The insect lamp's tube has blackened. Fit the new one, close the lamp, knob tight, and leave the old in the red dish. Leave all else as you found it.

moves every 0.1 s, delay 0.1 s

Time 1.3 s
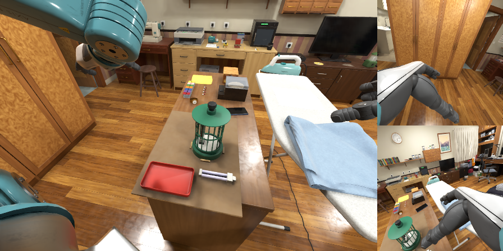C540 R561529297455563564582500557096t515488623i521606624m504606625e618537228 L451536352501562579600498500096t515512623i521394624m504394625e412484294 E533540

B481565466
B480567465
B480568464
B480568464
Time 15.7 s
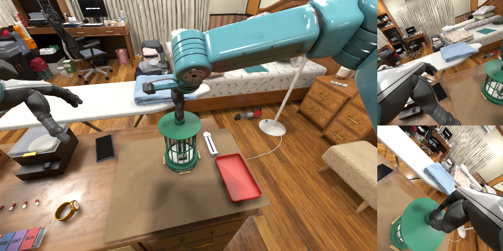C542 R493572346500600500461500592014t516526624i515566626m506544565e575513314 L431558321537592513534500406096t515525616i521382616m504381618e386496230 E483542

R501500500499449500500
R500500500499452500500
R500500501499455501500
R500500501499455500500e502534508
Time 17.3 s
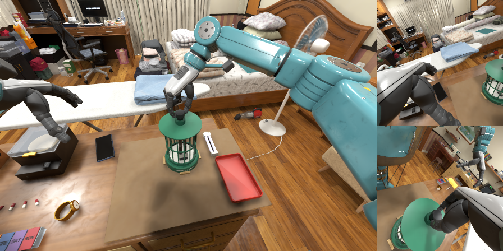C542 R493571346500600500410500456016t515525624i515567626m506545563e571536321 L431558321537592513534500406096t515525616i521382616m504381618e386496230 E483542

R501500501500542500500t501498500i501502500
R500500500500549500500t501498500i500502500e534485489
R500500500500551500500t500495500i500505500m500500502
R500500499500550501500t500497500i500505499m500499506
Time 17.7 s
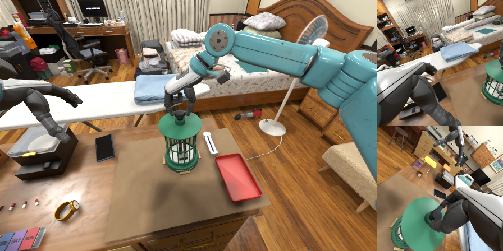C542 R493572346501600500402501520020t515523624i515571626m506545563e583531317 L431558321537592513534500406096t515525616i521382616m504381618e386496230 E483542

R499500499500549501500i500503499
R499499500500549500500m500500506
R499499500500550500500i500499500m500500506
R500499501500553500500
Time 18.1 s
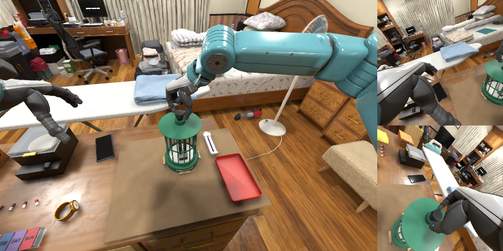C542 R493572346501600499438501579023t515521624i515574625m506544571e581524316 L431558321537592513534500406096t515525616i521382616m504381618e386496230 E483542

R500500501501557501500
R499500501501559500500m500500502
R499500500500559500500m500500501
R499500499500559500500e444486498
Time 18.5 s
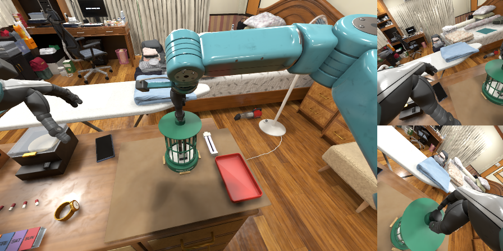C542 R493572346499600500516500599023t515521624i515573625m506544574e563520319 L431558321537592513535500406096t515525616i521382616m504381618e386496230 E483542

R500501499500559499500e443473489
R500499500500559499500e445478486
R500498500500555500500e452489487
R500501499500535500500
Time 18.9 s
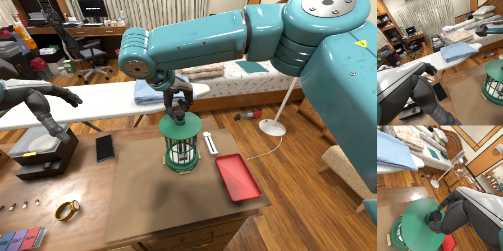C542 R493572346500600500584500554023t515521624i516573625m506544574e541513315 L431558321537592513535500406096t515525616i521382616m504381618e386496230 E483542

Re488496495
R500500500500502500500
R500499500
hold
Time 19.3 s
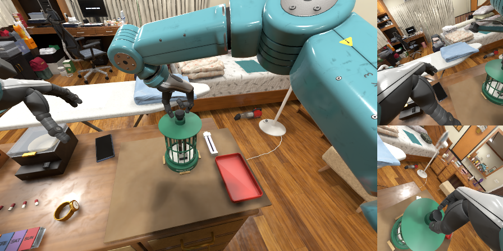C542 R493571346500600500590500543023t515521624i516573625m506544574e538511313 L431558321537592513534500406096t515525616i521382616m504381618e386496230 E483542

R500501500t500503500i500498500
R500501500500499500500t500505500i500496500
R500500499500498500500
R500500499500497500500t500504500i500496500
R500500500500497500500t500504500i500496500
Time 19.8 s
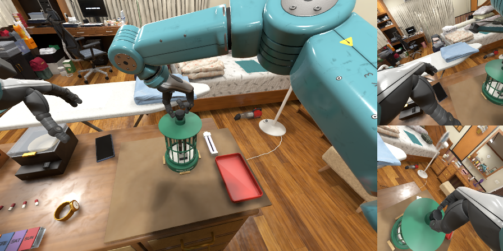C542 R493571346500600500589500545017t515525624i516570625m506544574e538511313 L431558321537592513534500406096t515525616i521382616m504381618e386496230 E483542

R500500500500495500500t500501500i500498500
R500500500500492500500t500504499i500495499m500500499
R500500500500485500500t500510497i501490497m500500497
R500500500500475500500t501515496i502485496
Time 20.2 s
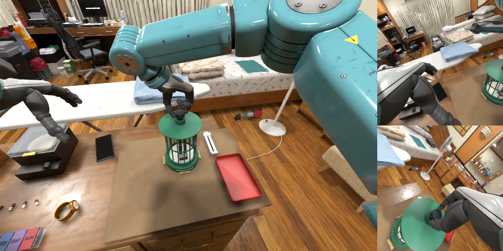C542 R493571346500600500585500553015t516526624i515568625m506544574e541510313 L431558321537592513534500406096t515525616i521382616m504381618e386496230 E483542

R500500500500460500500t500514496m500500497
R500499500500448500500t500515496i502485496m500500497e544493503
R500499500500443500500m500500497
R500500500499442500500m500500497e555501500
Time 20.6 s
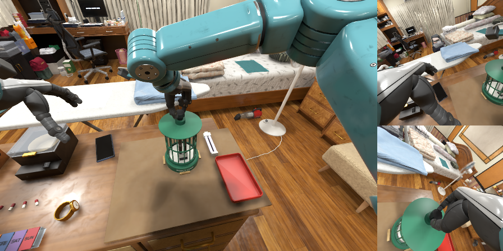C542 R493572346500600500538499592014t516527624i515567625m506544570e557508314 L431558321537592513534500406096t515525616i521382616m504381618e386496230 E483542

R500500500499442500500m500500497
R500499500499442500500
R500499500500445501500m500500497e545518497
R500500500500449501500
